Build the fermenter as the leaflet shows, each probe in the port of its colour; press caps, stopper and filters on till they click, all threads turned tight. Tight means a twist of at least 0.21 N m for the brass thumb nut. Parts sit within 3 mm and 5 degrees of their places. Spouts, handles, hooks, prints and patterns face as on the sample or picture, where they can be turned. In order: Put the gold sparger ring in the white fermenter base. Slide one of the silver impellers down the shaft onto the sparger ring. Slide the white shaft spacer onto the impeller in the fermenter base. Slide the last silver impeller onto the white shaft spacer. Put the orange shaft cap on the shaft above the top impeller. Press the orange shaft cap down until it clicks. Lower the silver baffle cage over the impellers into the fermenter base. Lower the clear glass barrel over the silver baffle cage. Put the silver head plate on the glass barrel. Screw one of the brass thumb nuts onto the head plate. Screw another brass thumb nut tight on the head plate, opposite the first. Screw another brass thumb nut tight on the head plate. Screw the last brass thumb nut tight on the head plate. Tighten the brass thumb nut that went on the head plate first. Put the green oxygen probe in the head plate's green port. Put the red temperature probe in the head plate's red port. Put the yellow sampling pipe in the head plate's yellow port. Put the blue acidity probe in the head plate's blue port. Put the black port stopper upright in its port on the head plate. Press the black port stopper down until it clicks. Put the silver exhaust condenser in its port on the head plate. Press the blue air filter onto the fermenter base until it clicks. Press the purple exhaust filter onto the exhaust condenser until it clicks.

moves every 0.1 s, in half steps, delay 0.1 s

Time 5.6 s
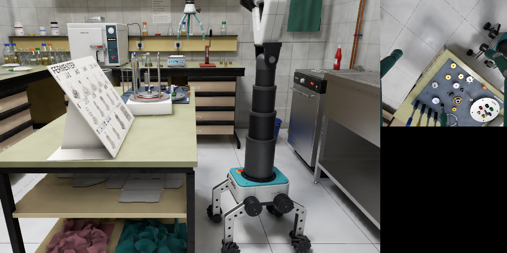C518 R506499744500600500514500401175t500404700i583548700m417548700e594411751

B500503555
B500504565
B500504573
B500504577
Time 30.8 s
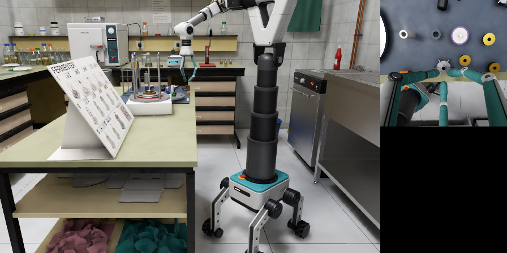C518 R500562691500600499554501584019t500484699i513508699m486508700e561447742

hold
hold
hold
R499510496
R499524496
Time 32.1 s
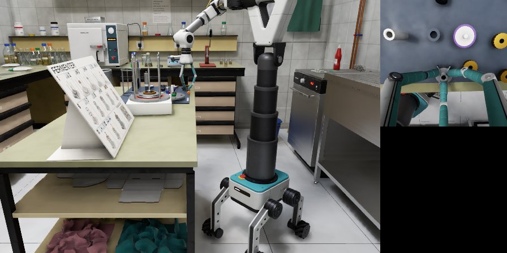C518 R500574691499600500554501584019t500484699i513508699m486508699e554451741

Rt500505500i496498500m504497500
hold
Rt500505500
Rt500503498i496498498m504498498
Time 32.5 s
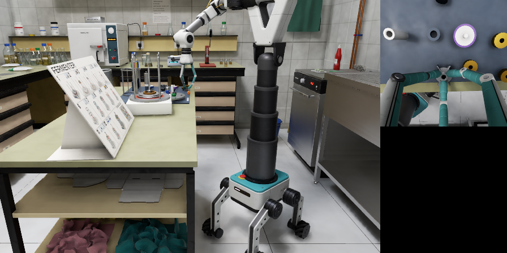C518 R500574691499600500554501584013t500487700i511507700m488507700e554451741

Rt500508496i488493495m511493495
Rt500514494i481489491m519489491
Rt500515494i481489491m519489491
Rt500514495
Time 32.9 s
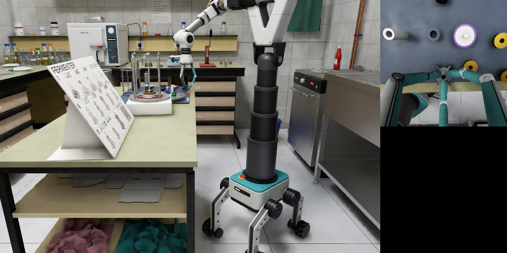C518 R500574691499600500554501584010t500489698i510506699m490506698e554451741

hold
Rm519490492
Ri482488492
hold
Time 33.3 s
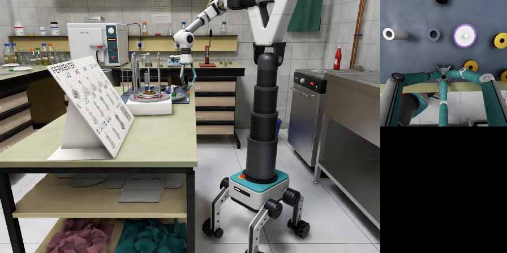C518 R500574691499600500554501584010t500489698i510506698m490506698e554451741

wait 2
R500498497
hold
R499498496
hold
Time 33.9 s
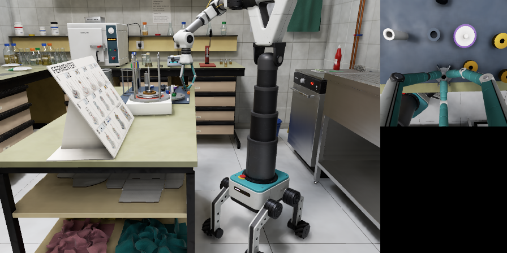C518 R500574691499600500554501584010t500489698i510506698m490506698e554451741

hold
hold
R500484494
R500468489
R493442470
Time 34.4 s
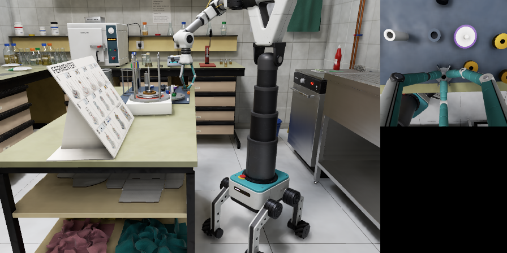C518 R499574690499600500554501584010t500489698i510506698m490506698e554451741

R484420448500498500500e489496497
R472402423e467500493
R465394401501496499500e439506488
R462392387503496500500
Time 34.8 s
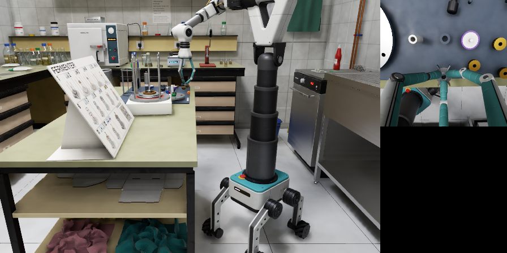C518 R497563684499600500554501584010t500489698i510506698m490506698e553449741

R459394379503496500500
R456398376501496501500t500513496i481489491e383512462
R456400373500496500500e378514454
R457402372500496500500e372512442
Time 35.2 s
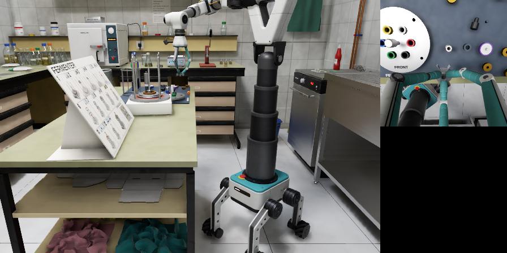C518 R490546666499600501552500585010t500489698i510506698m490506698e537450737

R457402372501496499500
R456406371503496500500
R456408371503496500500
R457410369501496501500
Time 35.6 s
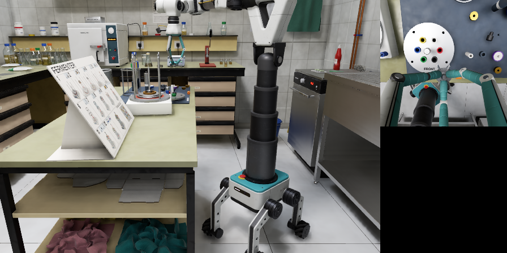C518 R482530646500600501550499586010t500489698i510506698m490506698e515451727

R456410368500496500500
R457412366500496500500
R456418365500496500500e406470378
R456424362501494501500e415464372
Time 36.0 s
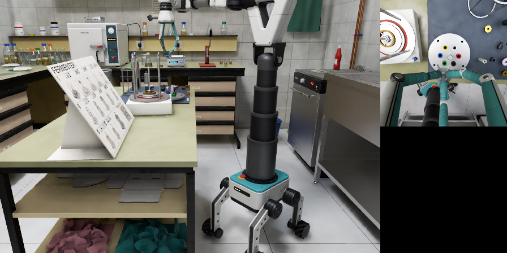C518 R474516624500600502548498588010t500489698i510506698m490506698e494449709

R453432359
R453446356501494501500
R451466352
R454504358500496503500
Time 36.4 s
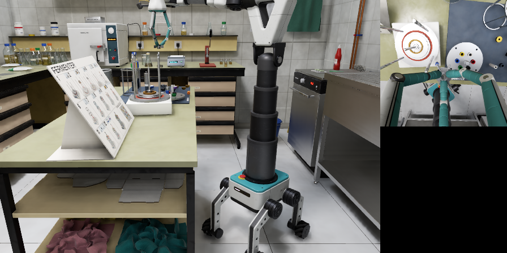C518 R466505602500600503546497589010t500489698i510506698m490506698e480443686

R459542370500496503500
R469580403
R479598438
R491588469499498501500
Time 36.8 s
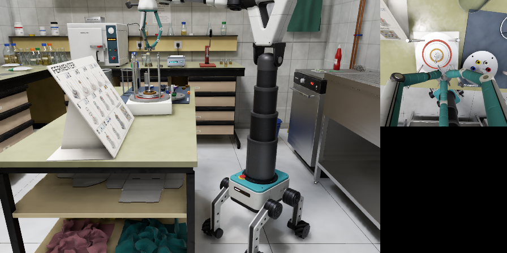C518 R458509580499600504544497590010t500489698i510506698m490506698e473443665

R498566490
R503536497
hold
hold
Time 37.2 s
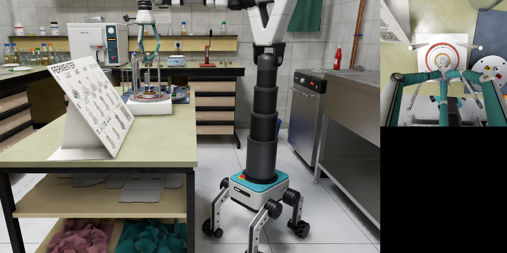C518 R457522576499600504543497590010t500489698i510506698m490506698e472448661

hold
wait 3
R504496501
R506496503
Ri481488491m518489492e500494506
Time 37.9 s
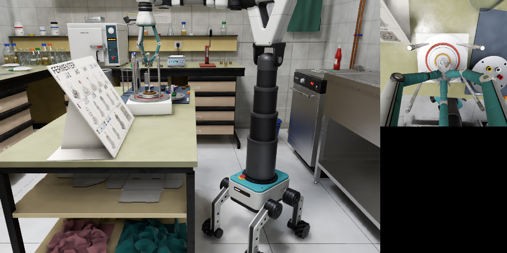C518 R457523576499600504543497590010t500489698i510506698m490506698e472448661

hold
hold
hold
hold
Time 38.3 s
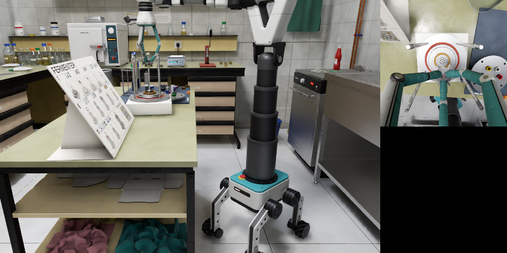C518 R457523577499600504543497590010t500489698i510506698m490506698e472447662

R501500499500500497500
R501504499500500494500
R503508500500500492500
R503510500500500492500
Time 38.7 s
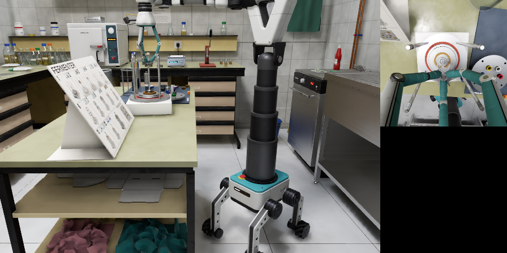C518 R457523577501600504543496590010t500489698i510506698m490506698e472447662

hold
hold
R503502500501500499500
R503506500
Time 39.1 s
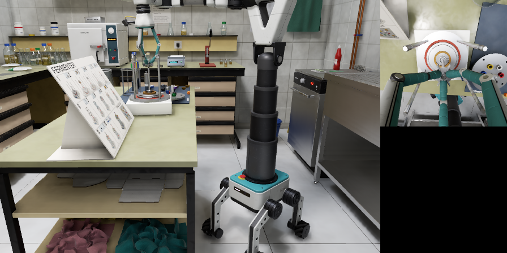C518 R457525577504600503543495590010t500489698i510506698m490506698e472448661

R503512500
R503512500
R504508499
hold
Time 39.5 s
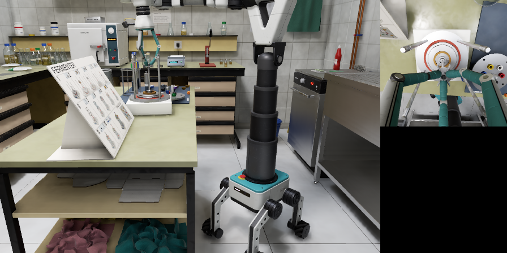C518 R457527577504600504543494590010t500489698i510506698m490506698e472449661

hold
hold
R503510500
R503526500
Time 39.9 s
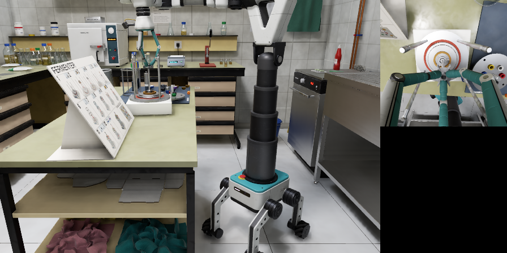C518 R457527577504600504543494590010t500489698i510506698m490506698e472449661

R503550500
R503568500
R503582500
R503586500
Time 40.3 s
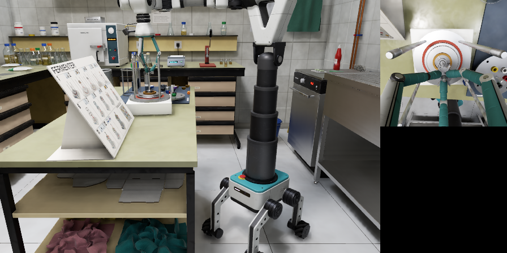C518 R457535577505600504543494590010t500489698i510506698m490506698e472452660

R504578499
R503566500
R503546500
R503530500
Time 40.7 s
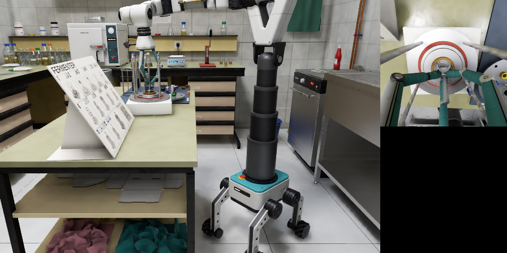C518 R457548577505600504543494590010t500489698i510506698m490506698e472458659

R504516499
hold
hold
R503498500
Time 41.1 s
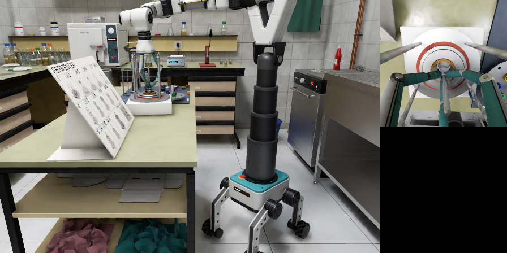C518 R457551577504600504543494590010t500489698i510506698m490506698e473460659

R503496500t500510497i486491494m514492495
Rt500503499i495497498m505497498
Rt500499500i501500500m499500500
Rt500499500i501501500m499501500
R503496500t500498500i501501500m499501500
Rt500498500i502501500m498501500
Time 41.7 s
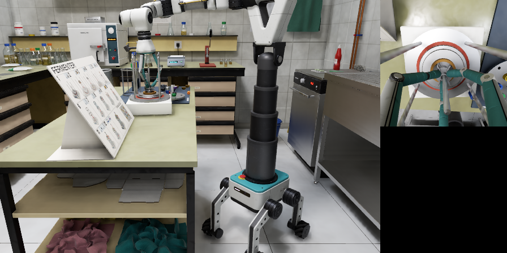C518 R457551577504600504543494590014t500487699i512507699m488507699e473459659

Rt500494500i505503500m495503500
Rt500493500i506503500m494503500
Rt500493501i505503501
hold
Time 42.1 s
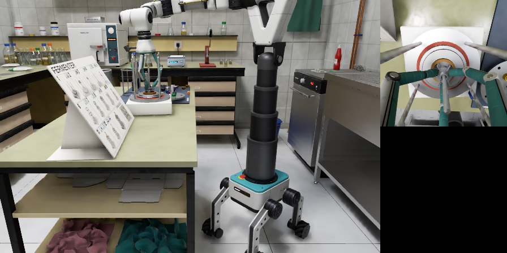C518 R457551577504600504543494590026t500481699i517510699m483510699e473459659

Rm499501501
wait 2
R503484500
R503466500
R504432499
R504404499e499462513
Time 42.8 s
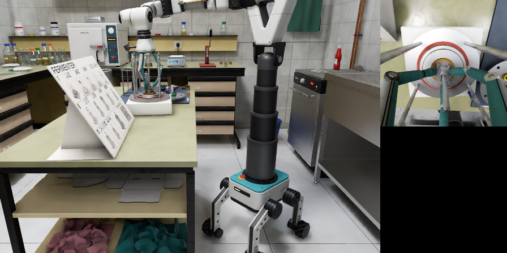C518 R457549577504600504543494590030t500478700i519511700m481511700e473459659

R504382499e499450513
R503372500t500501500i499499500m502499500
R503368500m501499500
R503366503
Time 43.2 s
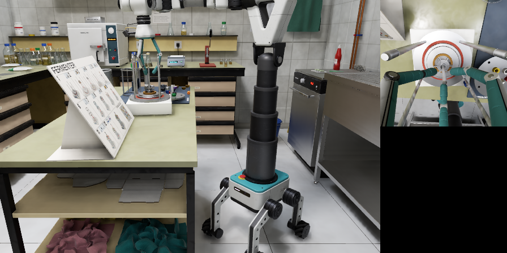C518 R457533577504600504543495590030t500478700i518511700m482511700e472452661

R509364523500500500500
R515370551
R524406593499498501500
R532454628
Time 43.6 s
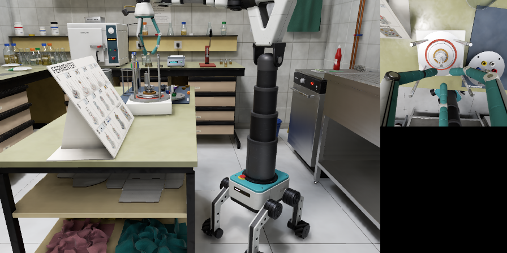C518 R458511579504600503543495590028t500479699i518510700m482510700e473444664

R536504649499496501500
R539534655e562520655
R539552652499496501500
R537562648
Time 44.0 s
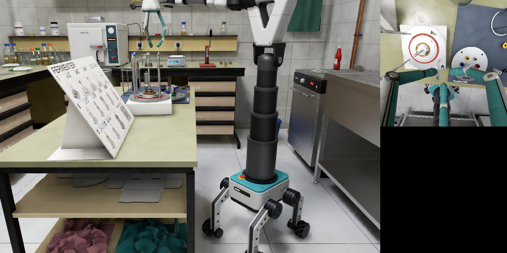C518 R462508601503600502541497591028t500479699i518510700m482510700e480445686

R537570645499496501500
R536576644
R536578644499496501500
R536580641
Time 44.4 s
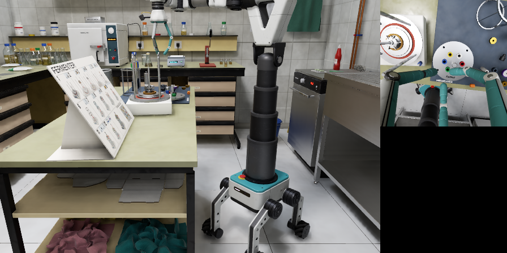C518 R468519625502600501540498592028t500479699i518510700m482510700e494449709

R535582640500496503500
R534586637
R534592634499496501500e623502580
R532596628
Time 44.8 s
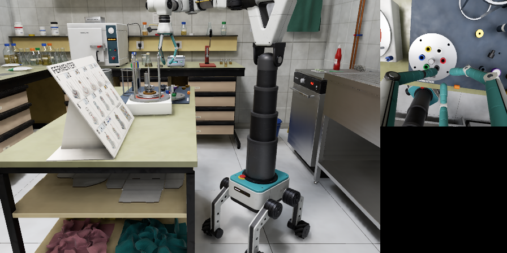C518 R473533648501600501538499593028t500479699i518510700m482510700e514451726

R530600613499498501500
R524596593500498503500
R518580562
R510560535e519504510
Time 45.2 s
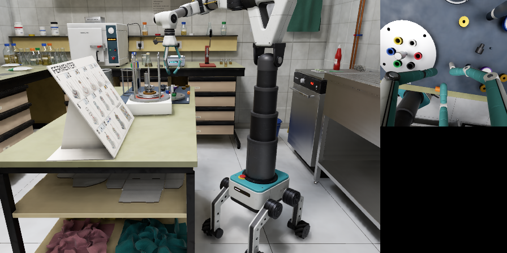C518 R478549667500600500536500593028t500479699i518510700m482510700e530450735

R506534514
hold
hold
hold
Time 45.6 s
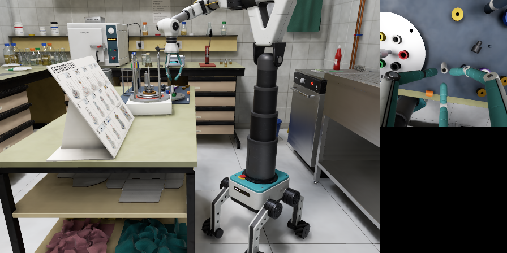C518 R479557672500600500536500593028t500479699i518510700m482510700e532450736

R501498499
hold
hold
hold
R500498497
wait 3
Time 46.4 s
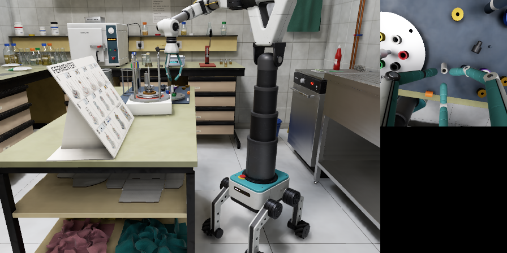C518 R479557672499600500536500593028t500479699i518510700m482510700e532450736

hold
R501512499
R500526500500498500500
R501544501
R501552501
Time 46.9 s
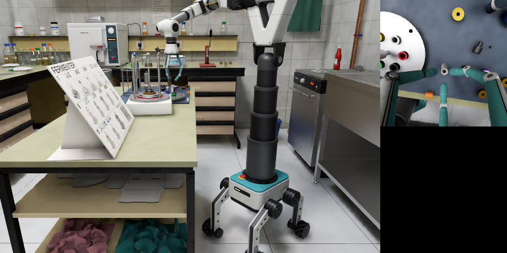C518 R479559672500600500536500593028t500479699i518510700m482510700e531450735

R504550501
R503538500
R501522499
hold
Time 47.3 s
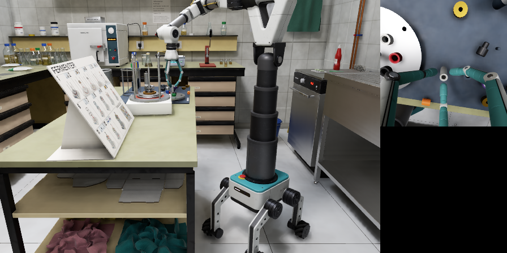C518 R479567672500600500535500594028t500479699i518510700m482510700e527450733

hold
Rt500503500i497499500m503498500
Rt500508500i495498500m505497500
Rt500510500i496497500
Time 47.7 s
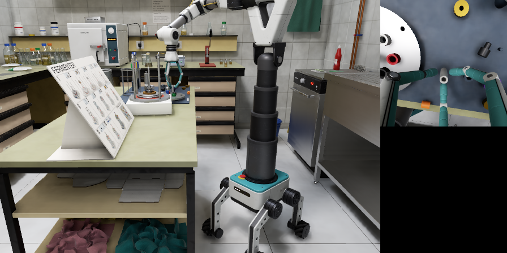C518 R479569672500600500535500594025t500481699i516510700m484509700e526450733

Rt500505500i496497500m505497500
Rt500503500i496497500m505497500
Rt500503499i496498499m505497498
Rt500510497i489494496m511494495
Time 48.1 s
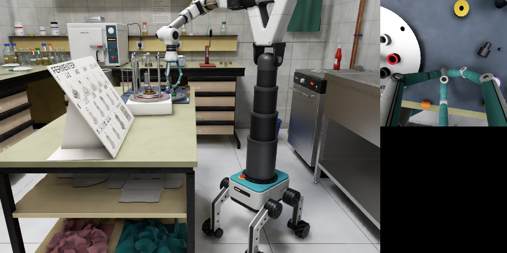C518 R479569672500600500535500594013t500488700i512506700m488506700e526450733

Rt500515494i483490492m518490492
Rt500516494i481489491m519489491
Ri481490491m520488491
hold
